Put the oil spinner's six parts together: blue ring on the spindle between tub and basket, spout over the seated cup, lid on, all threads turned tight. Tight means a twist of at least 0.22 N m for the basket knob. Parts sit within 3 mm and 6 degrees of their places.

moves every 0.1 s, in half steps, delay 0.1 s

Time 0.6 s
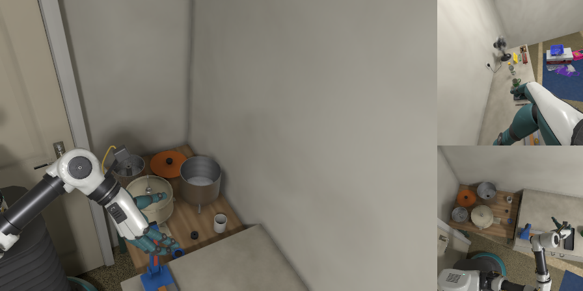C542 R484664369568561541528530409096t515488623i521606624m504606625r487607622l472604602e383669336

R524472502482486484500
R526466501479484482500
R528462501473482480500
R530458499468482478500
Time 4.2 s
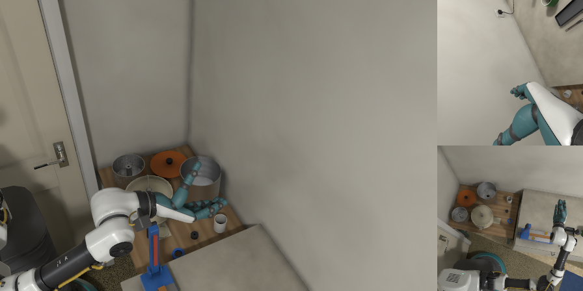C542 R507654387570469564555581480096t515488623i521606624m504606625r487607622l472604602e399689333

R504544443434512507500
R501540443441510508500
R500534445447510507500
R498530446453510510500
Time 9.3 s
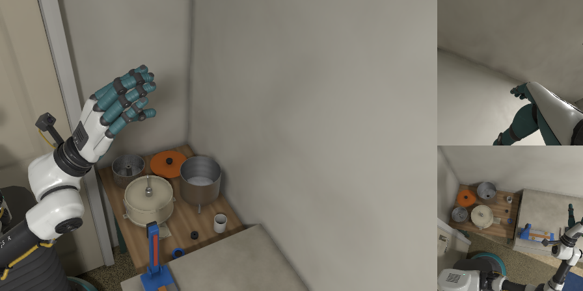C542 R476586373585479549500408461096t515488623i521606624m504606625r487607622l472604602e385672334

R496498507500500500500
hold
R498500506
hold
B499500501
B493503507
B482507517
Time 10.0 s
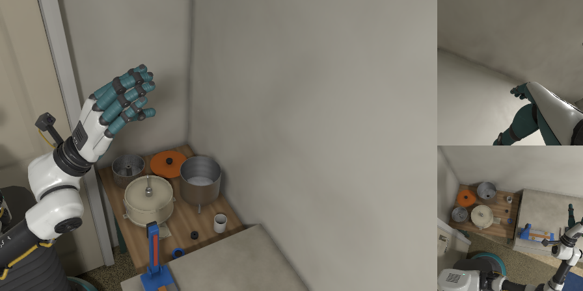C542 R476585373585479549500408461096t515488623i521606624m504606625r487607622l472604602e385672334

B470511528
B459514537
B450516545
B444518551
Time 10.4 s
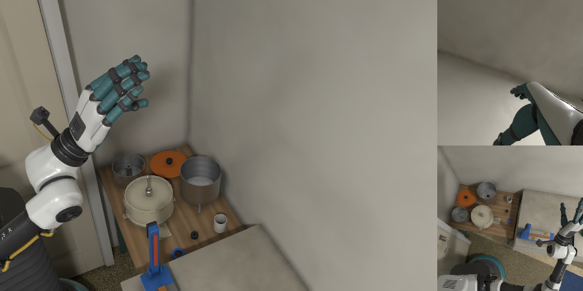C542 R470586382581479555503408461096t515488623i521606624m504606625r487607622l472604602e380672335

B440519554
B439519556
B441518555
B446517550
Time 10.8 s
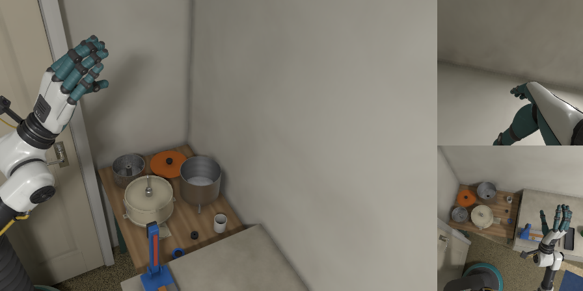C542 R449585395571479567509408462096t515488623i521606624m504606625r487607622l472604602e371672336

B453516543
B461513536
B472510526
B484506515
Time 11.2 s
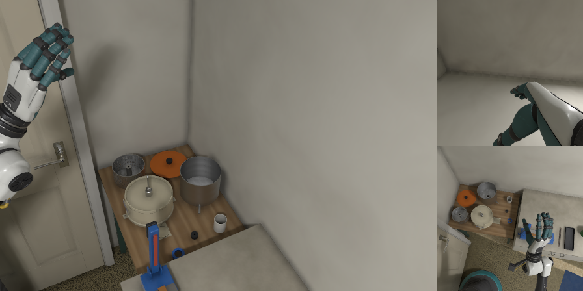C542 R432585403561479576514408463096t515488623i521606624m504606625r487607622l472604602e363672335

hold
hold
hold
hold
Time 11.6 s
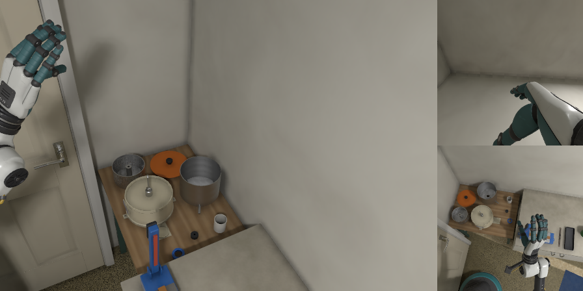C542 R429586406559479578515408464096t515488623i521606624m504606625r487607622l472604602e361672335

hold
hold
hold
hold
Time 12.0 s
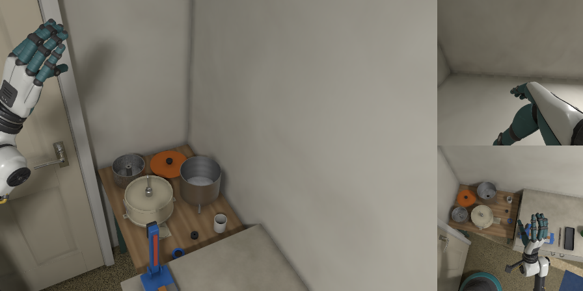C542 R429585406559479578515408464096t515488623i521606624m504606625r487607622l472604602e361672335

hold
hold
hold
hold
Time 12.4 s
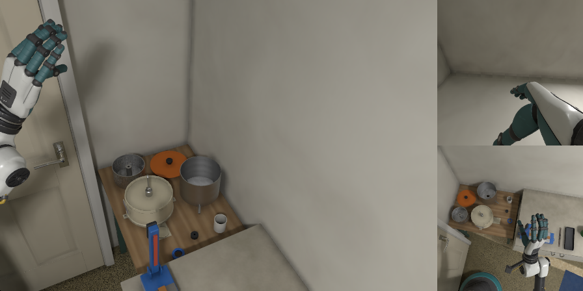C542 R430585406559479578515408464096t515488623i521606624m504606625r487607622l472604602e361672335

R495502506502498501500
R499508507506494502500
R505514510509490505500
R508520512513486506500
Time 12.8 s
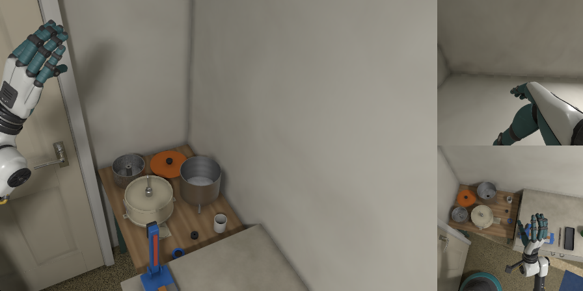C542 R430586406558478579517409463096t515488623i521606624m504606625r487607622l472604602e362673335

R511524515516482509500
R514530517519478511500
R516534519524474512500
R514540520528472513500
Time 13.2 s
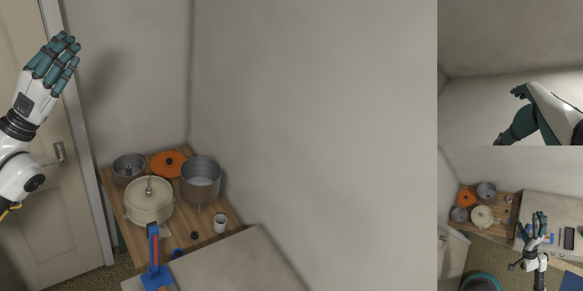C542 R433591408550472582527415455096t515488623i521606624m504606625r487607622l472604602e366678335

R514544520531468516500
R516548521533464517500
R516552521537460518500
R514556520541458519500
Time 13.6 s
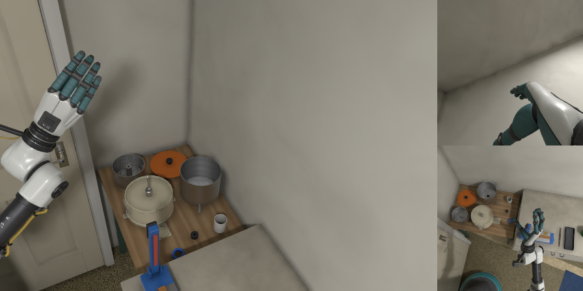C542 R436600411534459584547429447096t515488623i521606624m504606625r487607622l472604602e372687338

R513562519544456519500
R511566518547454519500
R509568518551450520500
R507572516556448521500
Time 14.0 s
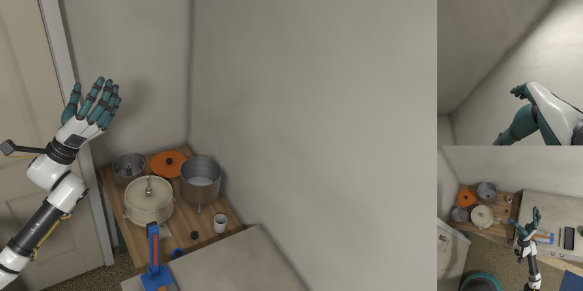C542 R439612414516437576571455447096t515488623i521606624m504606625r487607622l472604602e379701342

R504576514558446521500
R501580511563444519500e521592544
R498584509565444519500e515590547
R496588507568444519500e510590547
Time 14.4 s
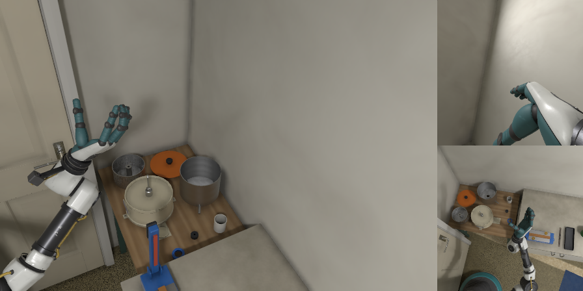C542 R440627415503412547593486466096t515488623i521606624m504606625r487607622l472604602e385718350

R492592506573442520500
R489594504577444518500
R489598504575448517500
R490600505575450517500
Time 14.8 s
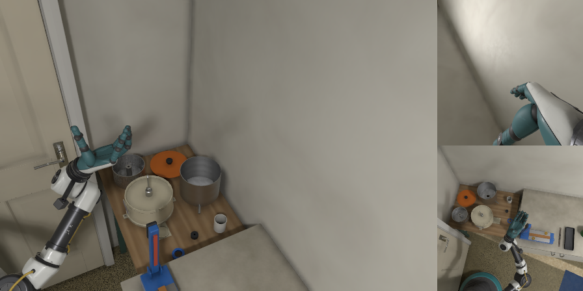C542 R439646414507400499600507504096t515488623i521606624m504606625r487607622l472604602e386737361

R491604508575454519500
R492608512574458524500
R494608519570464525500
R498608527563468527500
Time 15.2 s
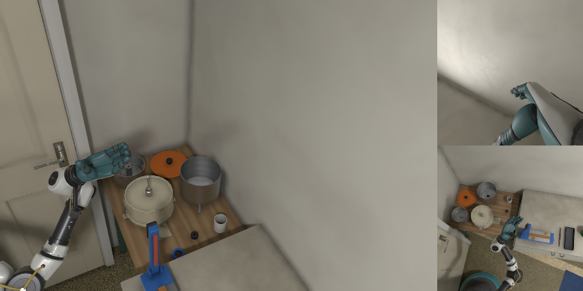C542 R439669414528415454591508541096t515488623i521606624m504606625r487607622l472604602e381755374

R499606538557470532500
R498606548548472536500
R495602559544472538500
R490598568540472539500
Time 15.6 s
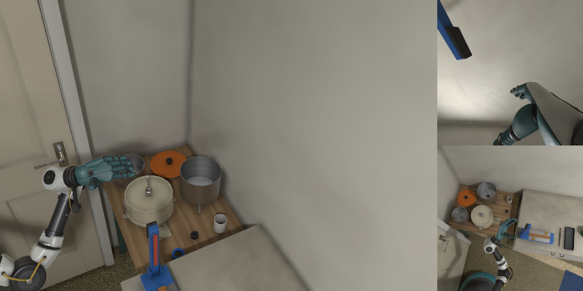C542 R440693421556448435578506562096t515488623i521606624m504606625r487607622l472604602e372768389

R483592575536472538500
R477584580531472537500
R471576580530474536500
R464568580528474535500
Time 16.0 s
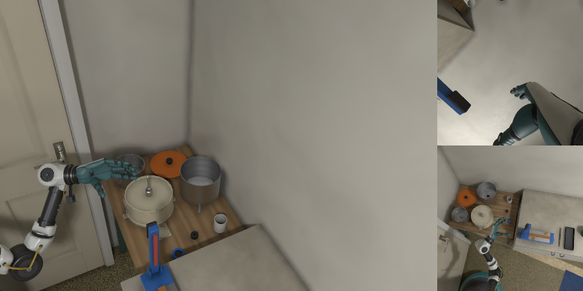C542 R439715436578484439562506578096t515488623i521606624m504606625r487607622l472604602e361776404

R458562580527474533500
R454554579524476531500
R451546576522478529500
R449540572521478528500
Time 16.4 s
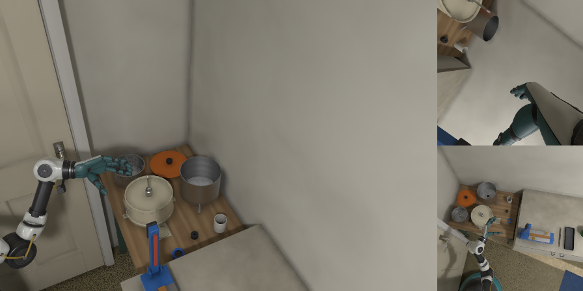C542 R432729453588514454546504589096t515488623i521606624m504606625r487607622l472604602e350779416

R449532567519480524500
R450526559516482521500
R453518552514484520500
R456514546514486517500
